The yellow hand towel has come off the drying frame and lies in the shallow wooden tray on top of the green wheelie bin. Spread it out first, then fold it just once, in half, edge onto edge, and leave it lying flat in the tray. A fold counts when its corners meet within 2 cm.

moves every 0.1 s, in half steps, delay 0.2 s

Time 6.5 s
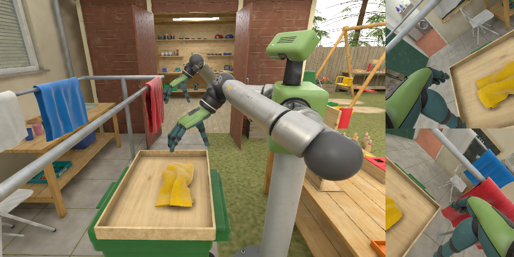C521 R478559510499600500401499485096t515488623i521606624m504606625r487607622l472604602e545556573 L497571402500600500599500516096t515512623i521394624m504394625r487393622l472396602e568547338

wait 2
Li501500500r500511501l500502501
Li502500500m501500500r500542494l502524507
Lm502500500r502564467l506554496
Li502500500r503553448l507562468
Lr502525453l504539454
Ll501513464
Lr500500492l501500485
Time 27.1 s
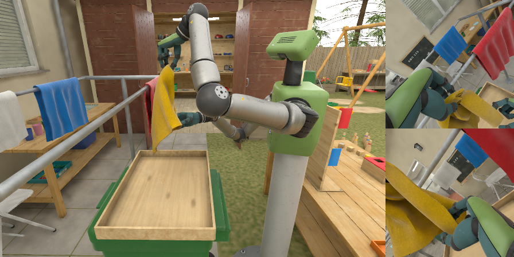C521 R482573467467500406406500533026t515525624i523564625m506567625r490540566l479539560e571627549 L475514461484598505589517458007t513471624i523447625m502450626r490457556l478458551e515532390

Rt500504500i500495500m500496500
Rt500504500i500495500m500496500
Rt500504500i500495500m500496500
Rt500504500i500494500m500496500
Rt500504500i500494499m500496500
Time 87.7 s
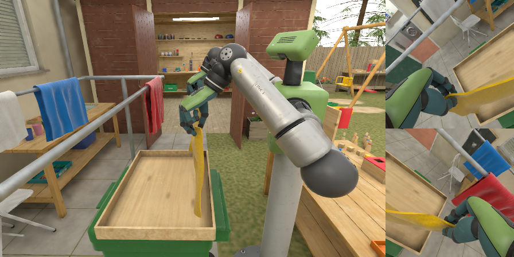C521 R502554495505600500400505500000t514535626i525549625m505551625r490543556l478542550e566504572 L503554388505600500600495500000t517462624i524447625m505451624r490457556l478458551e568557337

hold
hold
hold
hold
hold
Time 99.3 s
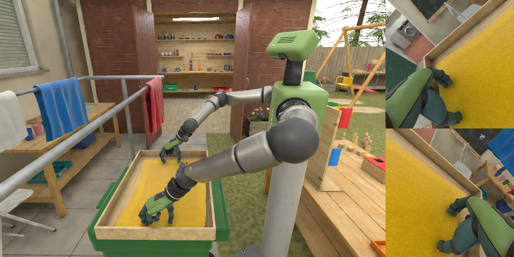C521 R468638490500600500400500500063t515508625i524586625m506586625r490541566l479539560e540570560 L469638386499600500600501500063t515492624i524414625m506414625r490460566l479461560e552542345

R500506500 L500506500
R500508500 L500508500
Ri500501500
L503506499
Lm500499500
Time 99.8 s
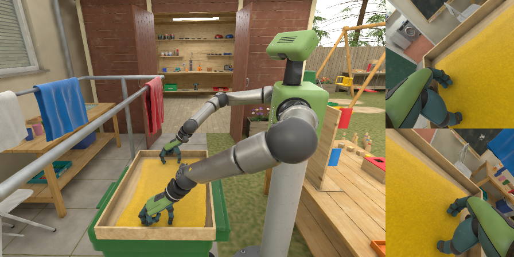C521 R468638490499600500400499500063t515508625i524585625m506586625r490541566l479539560e540571560 L468638386498600500600502500063t515492624i524414625m506415625r490460566l479461560e551543345

hold
Lm500499500
hold
Lm500499501
hold
Rt500502500i500498500m500498501 Lt501497500i500503500m500502500
R500508500t500505500i500495500m500495500 Lt500494500i500505500m500505500
Li500505500
Ri500495500m500495500 Li500505500m500505500
Rt500505500i500495500m500495500 Lt500495500i500505500m500505500
Ri500495500m500495500 L501508498t501495500i500505500m500505500
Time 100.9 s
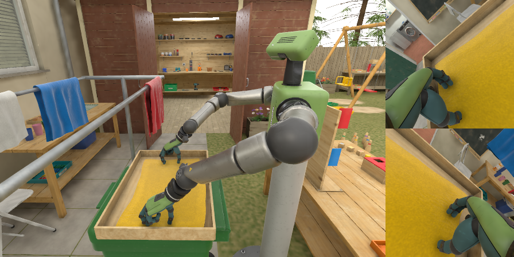C521 R468638490499600500400499500059t515509624i524583625m506583625r490541566l479539560e540571560 L469638387498600500600502500058t515490624i524418625m506417625r490460566l479461560e551543345

Ri500495500m500495500 Li500505500m500505500
Rt500505500i500495500m500495500 Lt501495500i500505500m500504500
Ri500495500m500495500 L503506499i500505500m500504500
Rt500505500i500495500m500495500 Lt500495500i500505500m500504500
Rt500505500i500495500m500495500 Lt500495500i500505500m500504500
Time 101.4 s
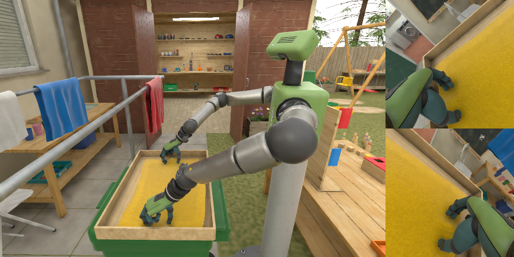C521 R468638490499600500400499500051t515512624i524578625m506577625r490541566l479539560e540571560 L468638386498600500600502500050t515488624i524424625m506423625r490460566l479461560e551543345

Ri500495500m500495500 L501508498t500495500i500505500m500504500
Rt500505500i500495500m500495500 Lt500495500i500506500m500504501
Rt500505500i500495500m500495500 Lt501494500i500506500m500504501
Rt500506500i500494500m500495500 Li500506500m500504501
Rt500506500i500494500m500495500 L503506499t501494500i500507500m500505500
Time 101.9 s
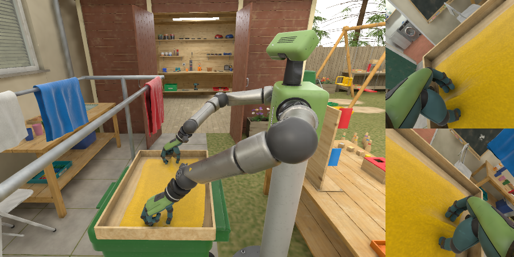C521 R468638490499600500400499500041t515515625i524572626m506570625r490541566l479539560e540571560 L468638387498600500600502500041t514485624i524429626m506429625r490460566l479461560e551543345

Rt500506500i500494500m500495500 Lt500494500i500507500m500505500
Rt500507500i500494500m500495500 Lt500494500i500507499m500505500
Rt501507500i500494500m500495500 L501508498t500494500i499508499m500505500
Rt501508499i500493499m500495500 Lt500494500i499507499m500505500
Rt500508499i500493499m500495500 Lt500493500i500506500m500505500
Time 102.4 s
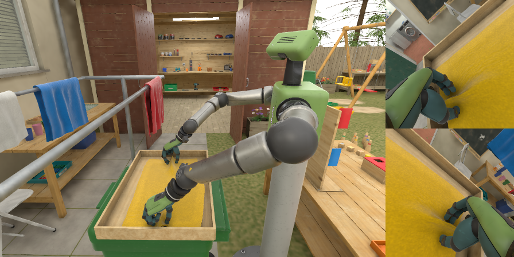C521 R468638490499600500400499500029t514520625i524565626m506564625r490541566l479539560e540571560 L468638387498600500600502500028t515480625i524438626m506436625r490460566l479461560e551543345

R502508501t500508500i500493500m500495500 Lt501493500i500506500m500504501
Rt500506500m500495500 Lt501492500i500506500m500504501
Rt500506500i499494500m500495500 L503506499t501492499i500507499m500505500
Rt500508499i499493499m500494499 Lt500491500i500507499m500505500
Rt500508499i500493499m500494499 Lt500492500i500506499m500505500
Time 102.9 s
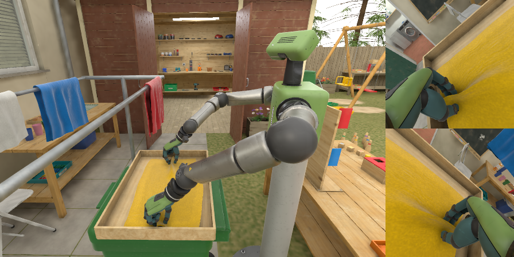C521 R468638490499600500400499500014t515528625i524557626m506557626r490541566l479539560e540571560 L468638387498600500600502500015t515475625i524446626m506444625r490460566l479461560e551543345

Rt500508499i500493498m500494499 L501508498t500497500m500505500
Rt500507499i500494498m500494499 Lt500497499m500506499
Ri499497499m499497499 L503508499t501488497i498504499m500504498r500500499l500500499
R502510501t501515495i497493497m499493496r500500498l500500498 Lt501479494i497507497m499506496r500500497l500500498
Rt502523492i496489496m498489494r500500497 L503506497t503471491i496510496m499509494l501500497
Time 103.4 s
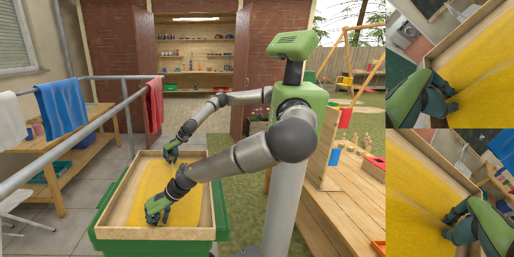C521 R468638490499600500400499500005t515532625i525551626m507553626r490541566l479539560e540571560 L468638387498600500600502500007t515472626i525452625m506448626r490460566l479461560e551542345

R502508501t502526490i496487495m499488493l501500497 L501506498t503471490i496511495m499509495r500500497
Rr500500497 Lr500500497l501499497
Rr500500497l501501497 L501506498r500500497
Rm497489494 Lr500500497l500500498
Rr500500497l500500498 Lr500500497l500500498
